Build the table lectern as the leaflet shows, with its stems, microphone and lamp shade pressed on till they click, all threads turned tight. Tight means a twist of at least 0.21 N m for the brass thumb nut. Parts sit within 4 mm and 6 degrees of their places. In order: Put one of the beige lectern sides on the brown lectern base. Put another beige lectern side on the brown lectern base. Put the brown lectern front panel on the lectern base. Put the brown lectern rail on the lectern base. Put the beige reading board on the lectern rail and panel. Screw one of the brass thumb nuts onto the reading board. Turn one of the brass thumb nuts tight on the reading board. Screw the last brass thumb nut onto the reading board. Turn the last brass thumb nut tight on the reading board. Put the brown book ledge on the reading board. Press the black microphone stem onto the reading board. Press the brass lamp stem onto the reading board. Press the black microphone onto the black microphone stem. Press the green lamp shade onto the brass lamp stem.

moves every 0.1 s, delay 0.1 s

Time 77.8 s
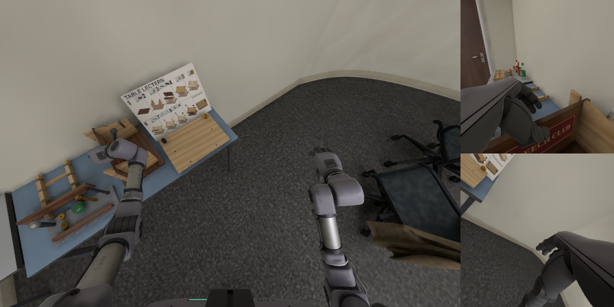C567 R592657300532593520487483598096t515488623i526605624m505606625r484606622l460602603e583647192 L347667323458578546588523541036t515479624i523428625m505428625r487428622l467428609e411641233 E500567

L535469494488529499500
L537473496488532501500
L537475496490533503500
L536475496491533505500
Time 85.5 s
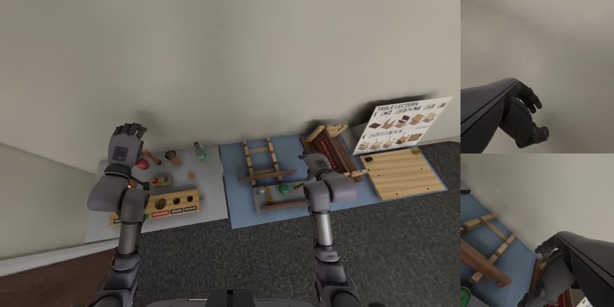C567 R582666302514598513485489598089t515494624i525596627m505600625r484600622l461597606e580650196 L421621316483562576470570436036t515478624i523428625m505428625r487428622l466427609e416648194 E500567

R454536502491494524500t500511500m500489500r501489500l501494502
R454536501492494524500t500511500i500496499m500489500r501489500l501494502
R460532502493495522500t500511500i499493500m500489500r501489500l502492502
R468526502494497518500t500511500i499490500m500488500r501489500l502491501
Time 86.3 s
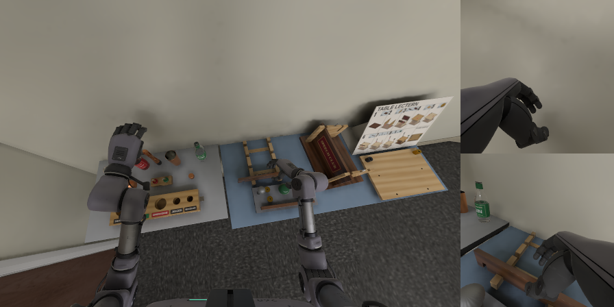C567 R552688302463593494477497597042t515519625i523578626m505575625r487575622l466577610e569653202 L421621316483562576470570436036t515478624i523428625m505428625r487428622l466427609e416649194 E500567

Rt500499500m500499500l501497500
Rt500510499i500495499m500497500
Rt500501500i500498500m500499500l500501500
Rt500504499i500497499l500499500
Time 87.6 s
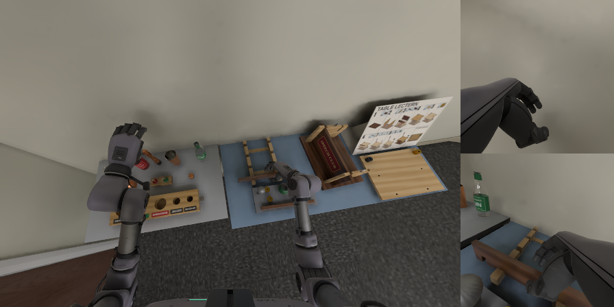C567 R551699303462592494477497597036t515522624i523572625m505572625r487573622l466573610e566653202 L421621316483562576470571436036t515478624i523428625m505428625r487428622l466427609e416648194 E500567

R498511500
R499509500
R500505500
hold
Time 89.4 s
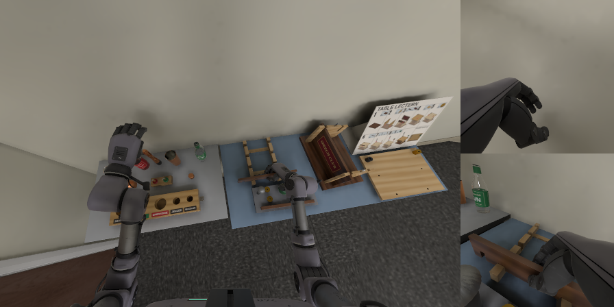C567 R550703303463593494478497597011t515532624i521557626m505557626r488557622l470557610e565653202 L421621316483562576470571436036t515478624i523428625m505428625r487428622l466427609e416648194 E500567

Rt500499500i500500499m500494500r501494500l501495500
Rt501517494i499491496m500495497
Rt504535483i499482491m500492494r500494498
R500501499t507547472i498476488m500488492r501492496
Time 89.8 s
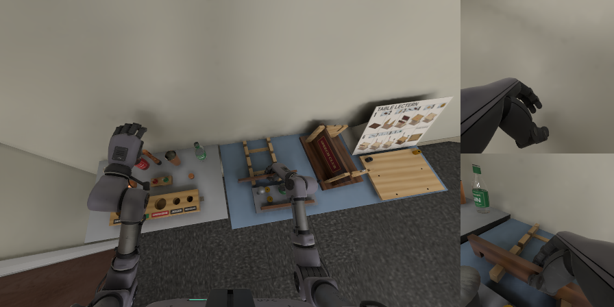C567 R550703303463593494477497597007t515533624i521555625m505555625r489553623l471553610e565653202 L421621316483562576470571436036t515478624i523428625m505428625r487428622l466427609e416649194 E500567

R500500499t507545474r501491496l500497499
R500496499i498475487m500487493l500496499
R500492499
R501489500l500496499
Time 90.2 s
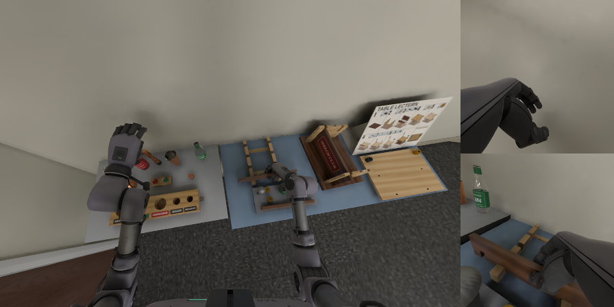C567 R550701303463593494477497597006t515535624i521555625m505555625r489554623l471552610e565653202 L421621316483562576470571436036t515478624i523428625m505428625r487428622l466427609e416648194 E500567

R501487500l500497499
R500484500
R500483499
R500482500
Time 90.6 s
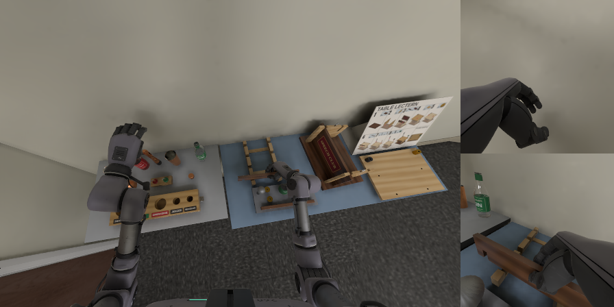C567 R550695302463593494477497597006t516535624i521556625m505554625r489552622l471550609e566653201 L421621316483562576470571436036t515478624i523428625m505428625r487428622l466427609e416648194 E500567

R500482500
R500488501
hold
hold
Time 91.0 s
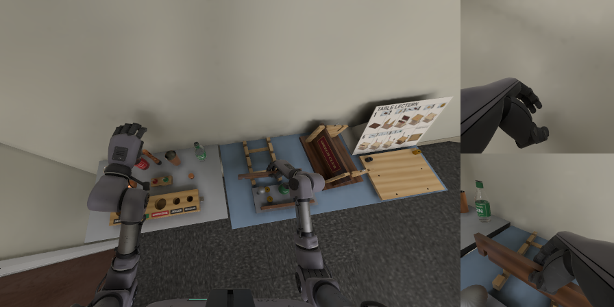C567 R550690303463593494478497597006t516535624i521556625m505554625r489552622l471550609e566653202 L421621316483562576470571436036t515478624i523428625m505428625r487428622l466427609e416648194 E500567

hold
R508488502501503500500
R517474504500506500500
R527464507500509500500
R533458509500511500500
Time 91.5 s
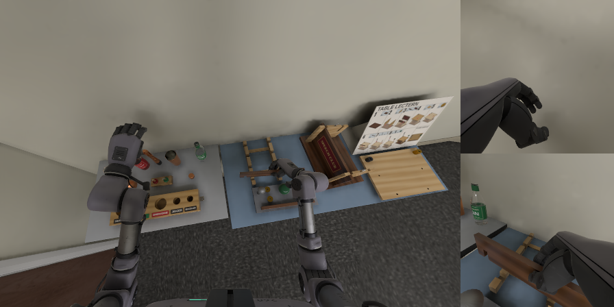C567 R555683304462593497483497599006t516535624i521556625m505554625r489552622l471550609e574652202 L421621316483562576470571436036t515478624i523428625m505428625r487428622l466427609e416648194 E500567

R538455510500514500500
R542454511500516500500
R545455513500516501500t506543474r501491496l499499500
R548456513501517501500
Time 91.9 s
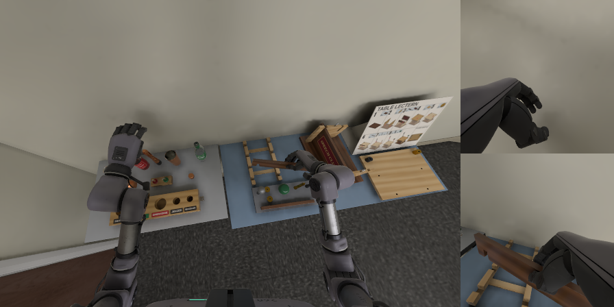C567 R569667308462593504501497600006t516535624i521556625m505554625r489552622l471550609e590647203 L421621316483562576470571436036t515478624i523428625m505428625r487428622l466427609e415648194 E500567

R551459514501519500500
R551464514500520500500i498474487l499500500
R553469515500520501500
R557472516501521501500
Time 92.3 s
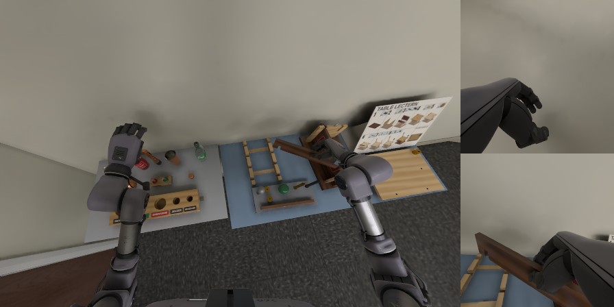C567 R590650314464592514528496596006t516535623i521556625m505554625r489552622l471550609e615630205 L421621316483562576470571436036t515478624i523428625m505428625r487428622l466427609e415648194 E500567

R558479516501522500500
R560485517501523500500
R561493518501523500500
R561501517500523499500
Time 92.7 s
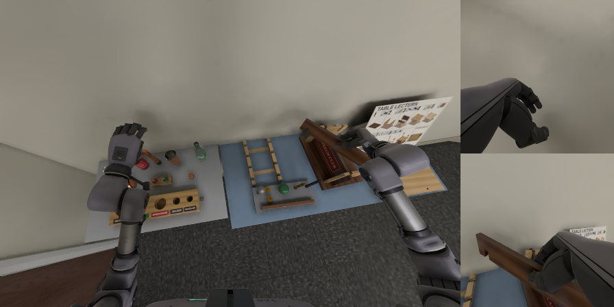C567 R619639322471592527560496580006t516535623i521557626m505554625r489552622l471550609e629613209 L421621316483562576470571436036t515478624i523428625m505428625r487428622l466427609e415648194 E500567

R560510517500523500500
R560517517501523500500
R558524516501523499500
R553530515500521499500
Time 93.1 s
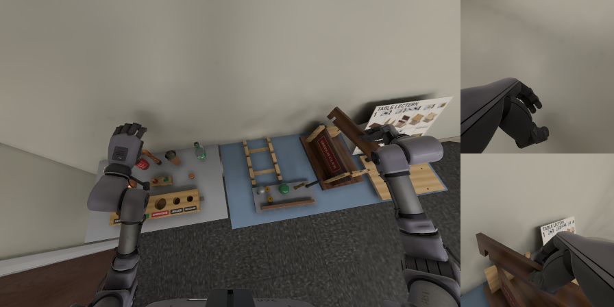C567 R646644330481591536583495556005t516535623i521557626m505554625r489552622l471550609e622621220 L421621316483562576470571436036t515478624i523428625m505428625r487428622l466427609e416649194 E500567

R542535513500517500500t504542475i498473486m500488494l500499499
R531535511500513499500
R517530506500508499500
R505523503
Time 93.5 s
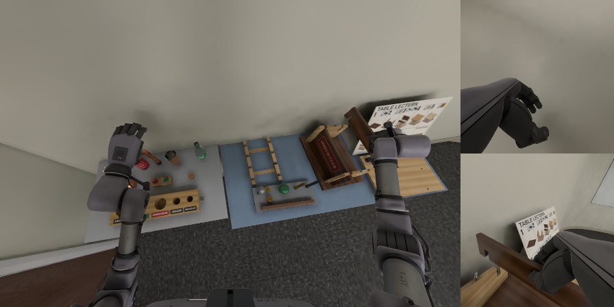C567 R663657335489591540593496535006t516535623i521557626m505554625r489552622l471550608e613626232 L421621316483562576470571436036t515478624i523428625m505428625r487428622l466427609e416649194 E500567

R500516501499501499500
R498511500
R499505500
hold
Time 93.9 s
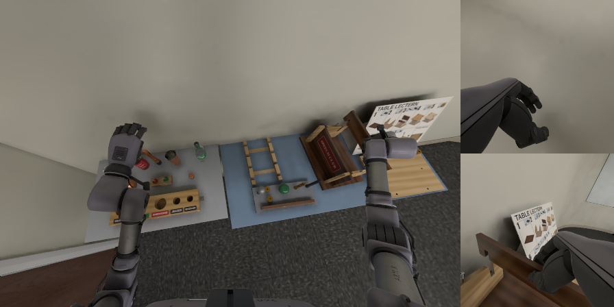C567 R664663335491591539594495534006t516535623i521557626m505554625r489552622l471550608e611628233 L421621316483562576470571436036t515478624i523428625m505428625r487428622l466427609e416648194 E500567

hold
R499500501
R499501501
R498506499501499498500
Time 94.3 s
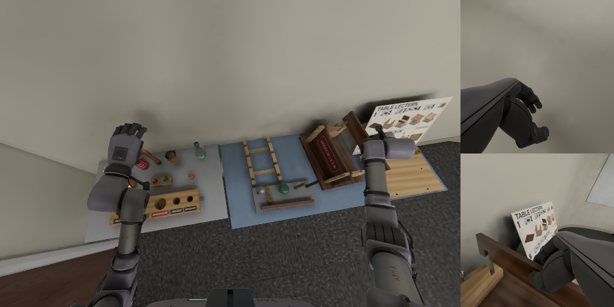C567 R664663335491591539594495534006t516535623i521557626m505554625r489552622l471550608e611628233 L421621316483562576470571436036t515478624i523428625m505428625r487428622l466427609e416648194 E500567

R497510498502498497500r501491495
R497511498502499498500
R499509499
R501507501
